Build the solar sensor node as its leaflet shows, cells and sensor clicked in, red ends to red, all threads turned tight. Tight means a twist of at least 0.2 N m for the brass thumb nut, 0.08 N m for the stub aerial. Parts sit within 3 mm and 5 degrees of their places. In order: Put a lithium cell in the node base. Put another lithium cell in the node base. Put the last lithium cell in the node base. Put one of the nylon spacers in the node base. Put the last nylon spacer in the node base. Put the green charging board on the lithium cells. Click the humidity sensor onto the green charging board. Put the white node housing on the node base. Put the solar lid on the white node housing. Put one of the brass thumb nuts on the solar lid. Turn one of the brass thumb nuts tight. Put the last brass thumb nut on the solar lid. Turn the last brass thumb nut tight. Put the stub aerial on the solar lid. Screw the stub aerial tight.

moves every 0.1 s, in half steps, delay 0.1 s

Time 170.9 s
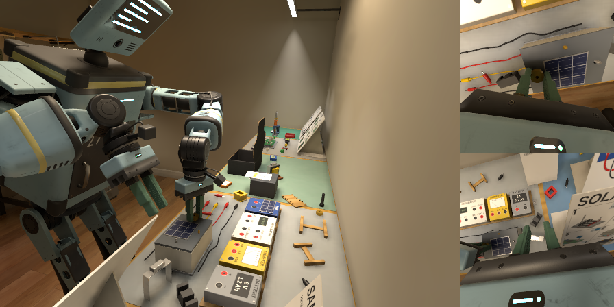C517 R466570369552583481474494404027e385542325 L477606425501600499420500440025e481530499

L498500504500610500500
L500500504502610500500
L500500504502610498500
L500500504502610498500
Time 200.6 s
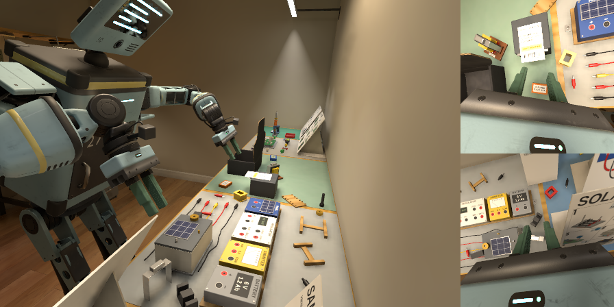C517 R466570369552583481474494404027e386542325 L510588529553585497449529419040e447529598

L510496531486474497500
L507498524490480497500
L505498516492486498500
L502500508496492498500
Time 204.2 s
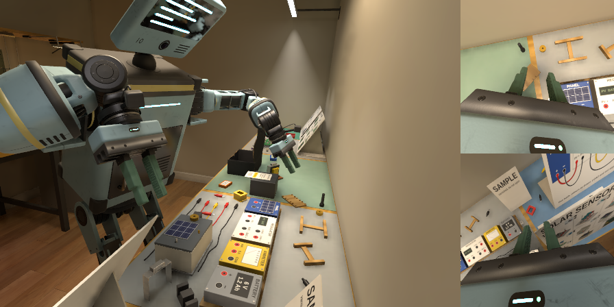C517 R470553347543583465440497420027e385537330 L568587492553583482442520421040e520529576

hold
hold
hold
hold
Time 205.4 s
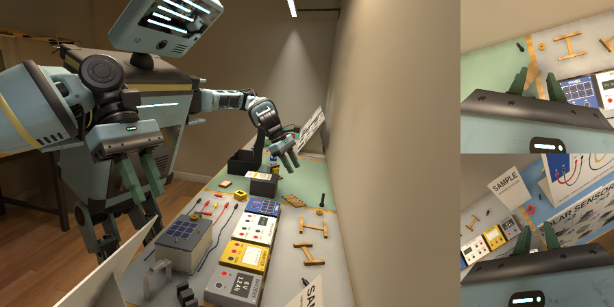C517 R469553348543583465441497420027e384537330 L567588491551584482435524428040e520529575

L514512492516532502500
L512510491516532502500
L512510491516532502500
L513510490518532502500
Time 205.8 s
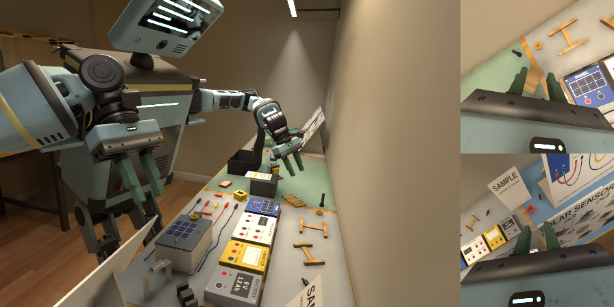C517 R469553348543583465441497420027e384537330 L570590490545587481420530448040e522529573

L514512492518532502500
L512512493516532502500
L512512493516532502500
L512512493516532502500
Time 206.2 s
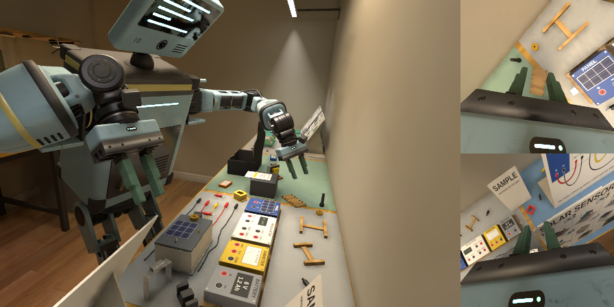C517 R469553348543583465441497420027e384537330 L573593488539590482410533473040e525529569

L512512493516532502500e515492479
L515512494515532500500
L514510492515532500500
L512512493514534503500
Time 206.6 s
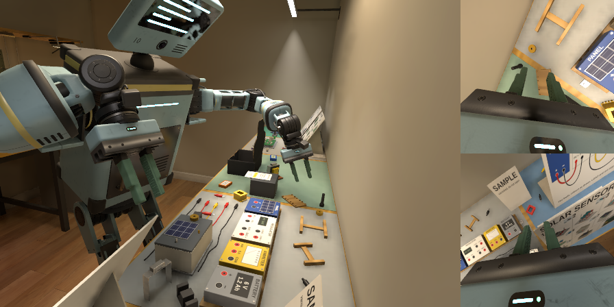C517 R469553348543583465441497420027e384537330 L576595486534593484406534500040e528528565

L512510493514534503500
L514510492513534501500
L514510492512534502500
L512512493512534504500
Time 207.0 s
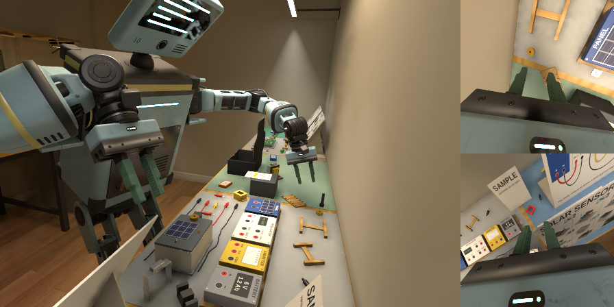C517 R469553348543583465441497420027e384537330 L579598485528595487409531527040e531528560

L512512491512534504500
L514510492510534503500
L514510492510534503500
L512510493510534504500
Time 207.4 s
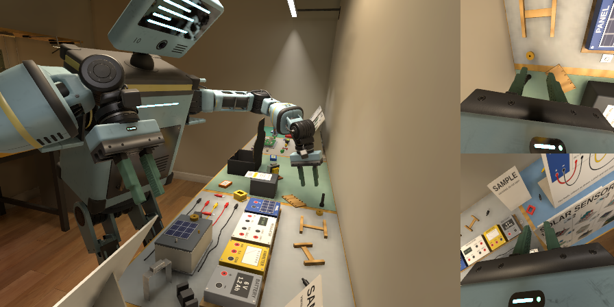C517 R469553348543583465441497420027e384537330 L582600483522597489418525552040e534529556

L512512491509534505500
L514512492508536503500e511496474
L514510492508536503500
L514508492507534506500
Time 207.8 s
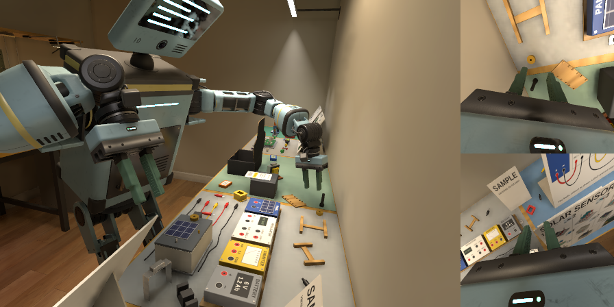C517 R469553348543583465441497420027e384537330 L584603481516598490434518573040e536529550

L512512493507534506500
L512512493509536505500
L512510493509536505500
L512510491506534504500
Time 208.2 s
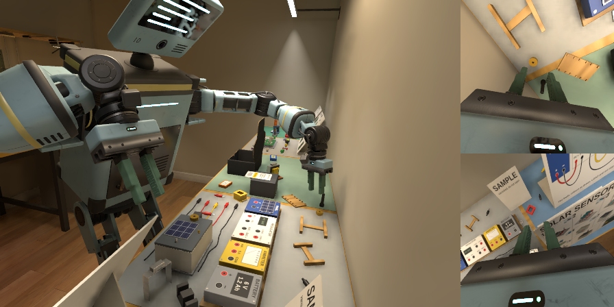C517 R469553348543583465441497420027e384537330 L587605480510599493455511589040e538530544

L512510493506534504500
L513510495509536505500
L514512492509536505500
L512520493506532504500
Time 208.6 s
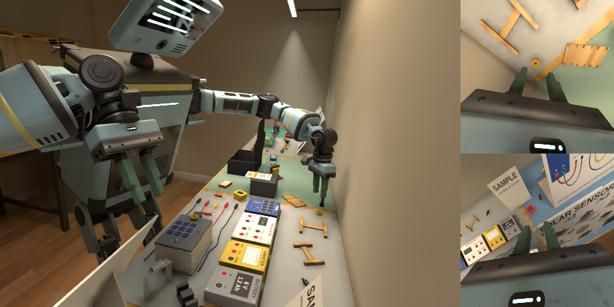C517 R469553348543583465441497420027e384537330 L590608478503600497483503598040e540532536

L511528496506528504500
L507534497505518502500
L504532499503508501500
L501520502
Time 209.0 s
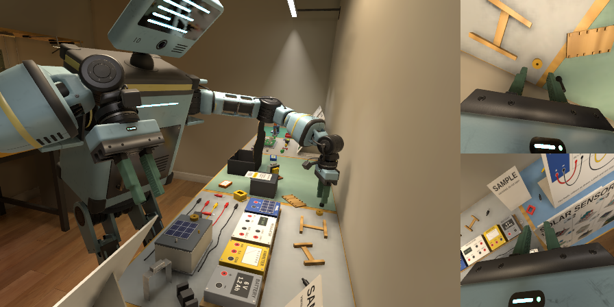C517 R469553348543583465441497420027e384537330 L592613477500600500500500600040e541535531

L500506500
hold
hold
L502518499
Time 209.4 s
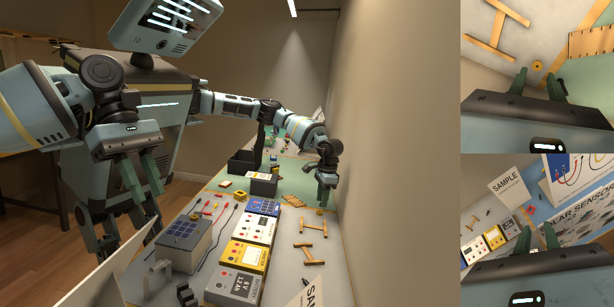C517 R469553348543583465441497420027e384537330 L592615477500600501501499600040e541536530

L502538499
L500546500500502500500
L500540500
L500532500
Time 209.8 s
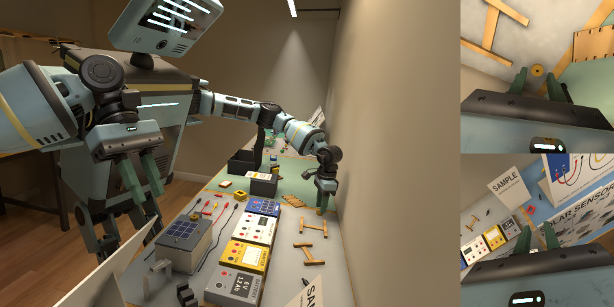C517 R469553348543583465441497420027e384537330 L592624477500600501501499600040e541540527

L500524500
L500514500
hold
hold
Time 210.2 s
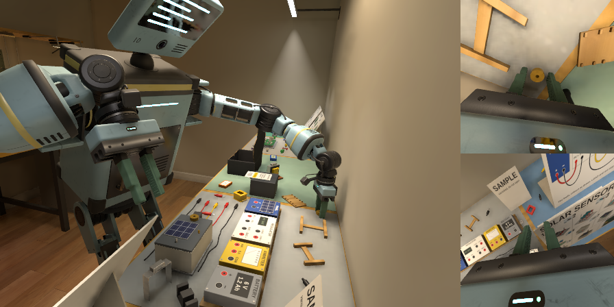C517 R469553348543583465441497420027e384537330 L592627477500600501501499600040e541542526

L500500500500500500460
hold
hold
hold
hold
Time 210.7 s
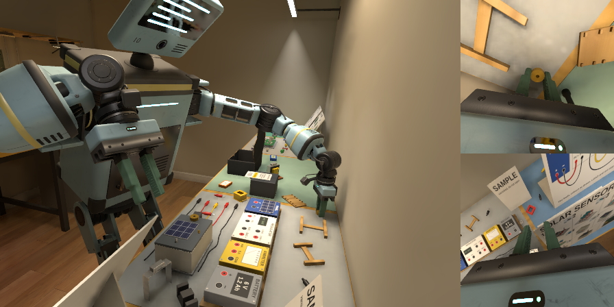C517 R469553348543583465441497420027e384537330 L592627477500600501502499600025e541542526

hold
L500484500
L499464498
L493446494499496498500e503464518
L481438490500492500500e503458523
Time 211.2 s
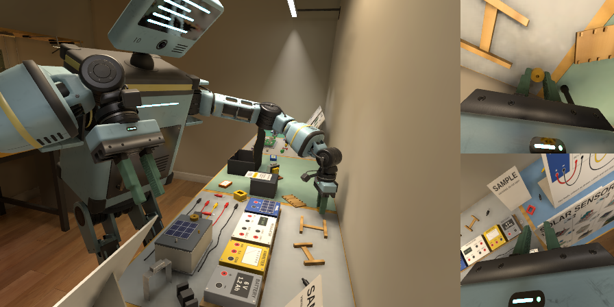C517 R469553348543583465441497420027e384537330 L592622477501600501501499600024e541540527

L458434476501484502500
L438436462501476502500
L428436453500474500500
L426438454500472500500
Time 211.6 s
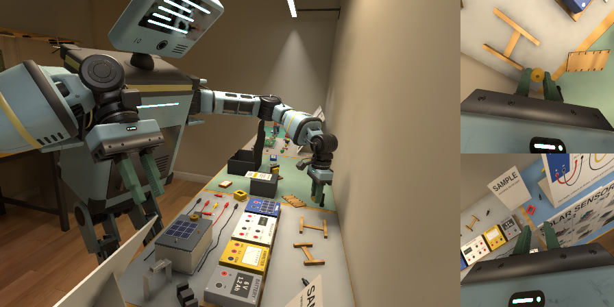C517 R469553348543583465441497420027e384537330 L582608471501600501487499599024e541532532

L423442453499470503500
L420448450499470503500
L417456449501472502500
L415464448500470500500e503476475
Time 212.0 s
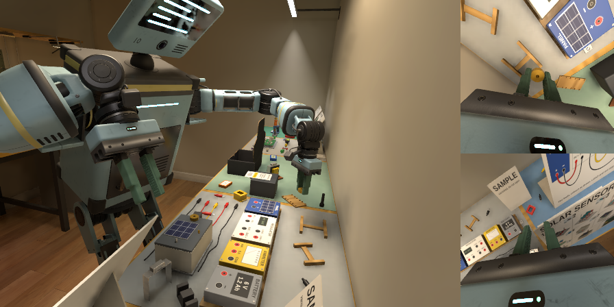C517 R469553348543583465441497420027e384537330 L565596460501600500466500594024e541526533

L413474444500470500500e504478466
L411482443501470502500e504484455
L411490443501470502500
L411494443500472500500
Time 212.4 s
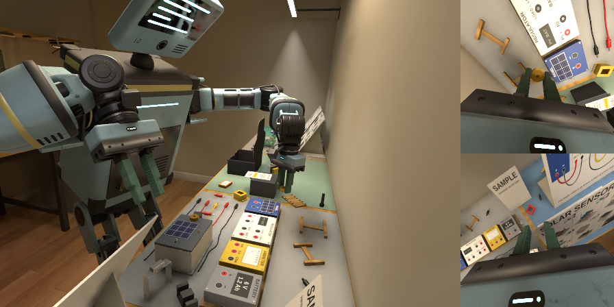C517 R469553348543583465441497420027e384537330 L546591448501600501446500584024e542522525

L410500446500472500500
L409500444498472501500
L411500443498470501500
L411500443500470500500e489494423
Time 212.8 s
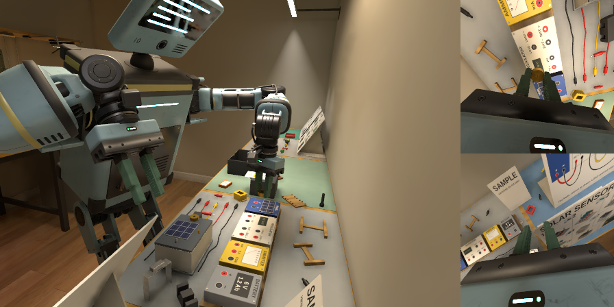C517 R469553348543583465441497420027e384537330 L527591436501600500430501571024e542521512

L409502444500472500500e485494418
L409502444500472500500e480498417
L409506444501472502500e476504417
L411504443498472501500
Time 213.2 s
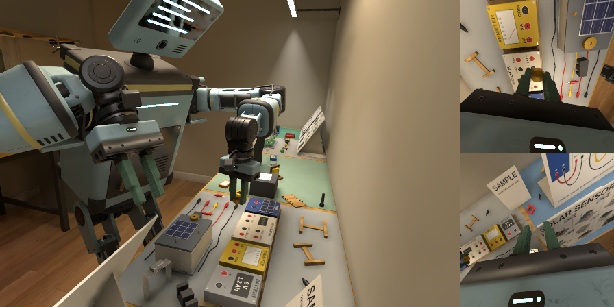C517 R469553348543583465441497420027e384537330 L507591424501600501416501555024e539521495

L411510443498470501500
L411510443500470500500
L411512443500472500500
L411516445498472501500
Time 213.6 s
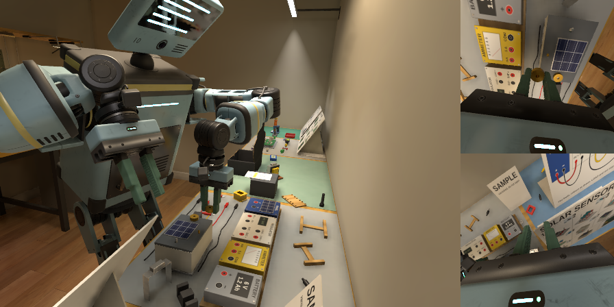C517 R469553348543583465441497420027e384537330 L488593411501600501406501535024e531522476

L417520449498474501500
L428522455500478500500
L455528473500486500500
L480530488
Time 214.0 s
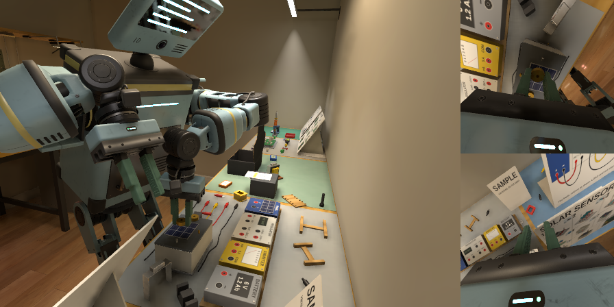C517 R469553348543583465441497420027e384537330 L471598401501600501402501518024e519526460

L497520497498498501500
hold
hold
L500500500
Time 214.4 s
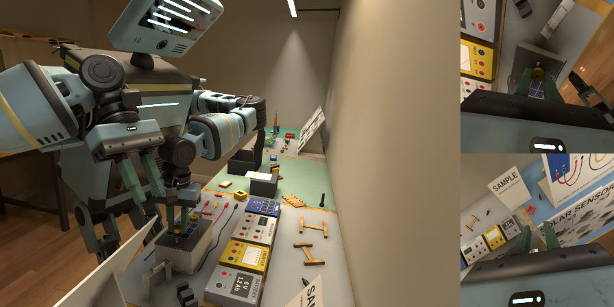C517 R469553348543583465441497420027e384537330 L470601400501600500401501517024e517529458

L501502497
L501510491502500499500
L498516484
L497516488
L500512496
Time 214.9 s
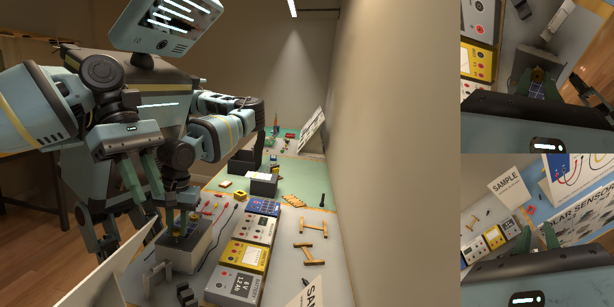C517 R469553348543583465441497420027e384537330 L470603398501600501401501517024e516530457

L500512500
L500514500
L500514500
L500512500
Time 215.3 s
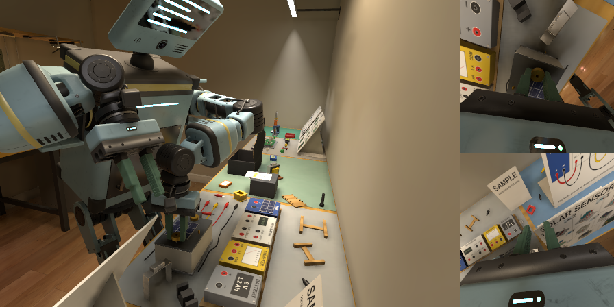C517 R469553348543583465441497420027e384537330 L469606398501600500401501517024e515532457

hold
L500508500
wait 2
L500506500
L500504500502508499500
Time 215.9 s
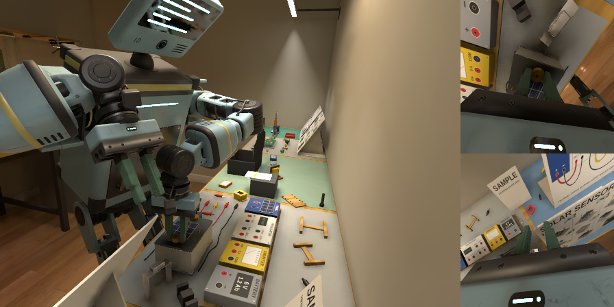C517 R469553348543583465441497420027e384537330 L469607398501600500401501517024e515532456

L500504500500544500500
L500504500500582500500
L500504500501600502500e497492497
L500504500501604502500
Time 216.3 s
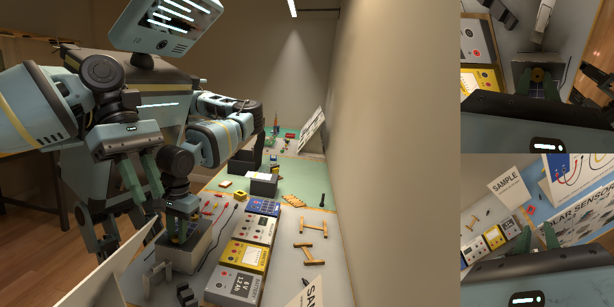C517 R469553348543583465441497420027e384537330 L470607398501600500416501554024e515532456

L500502500501604502500
L498502501501604502500
L498502501503606501500
L498502501503606501500
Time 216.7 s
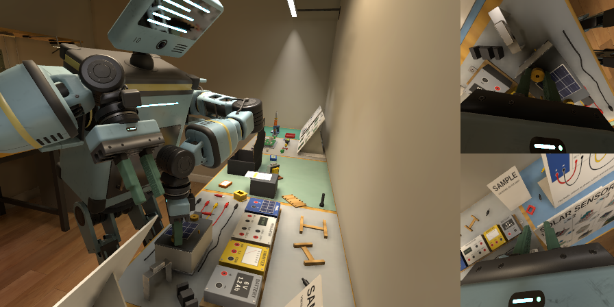C517 R469553348543583465441497420027e384537330 L470607397501600500477500597024e515531456

L496502501501604502500
L496502501503604501500
L497502503503604501500
L497502503503604501500
